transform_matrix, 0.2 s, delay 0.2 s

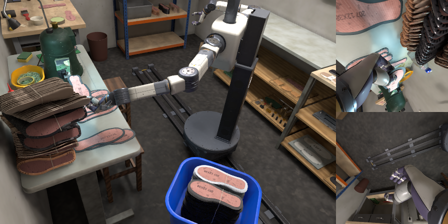R 482 -545 888, 95 -13 -28, -28 2 -96, 47, tips 15 16 125, 21 78 126, 4 78 126, -12 78 121, -28 80 109. L 478 825 912, 100 1 10, -9 -12 99, 0, tips 15 -37 124, 21 -52 126, 4 -51 124, -12 -48 122, -27 -49 109. Base. Camera -294 1535 1706, 31 -69 -65, -89 -46 6
right matrix: -0.134 -0.282 0.950 0.482 -0.991 0.023 -0.133 -0.545 0.015 -0.959 -0.282 0.888; gripper: 0.047; thumb: 0.015 0.016 0.125; index: 0.021 0.078 0.126; middle: 0.004 0.078 0.126; ring: -0.012 0.078 0.121; little: -0.028 0.080 0.109
left matrix: -0.023 -0.095 0.995 0.478 0.992 -0.124 0.011 0.825 0.122 0.988 0.097 0.912; gripper: 0.000; thumb: 0.015 -0.037 0.124; index: 0.021 -0.052 0.126; middle: 0.004 -0.051 0.124; ring: -0.012 -0.048 0.122; little: -0.027 -0.049 0.109
base: 0.000 0.000 0.000

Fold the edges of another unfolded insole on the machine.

right matrix: 0.051 -0.234 0.971 0.525 -0.998 -0.046 0.041 -0.498 0.035 -0.971 -0.236 0.892; index: 0.021 0.077 0.126; little: -0.027 0.080 0.109
left matrix: 0.054 -0.106 0.993 0.447 0.991 -0.114 -0.066 0.765 0.120 0.988 0.099 0.926; thumb: 0.017 -0.053 0.119; index: 0.020 -0.044 0.123; middle: 0.004 -0.048 0.123; ring: -0.012 -0.046 0.120; little: -0.028 -0.050 0.109
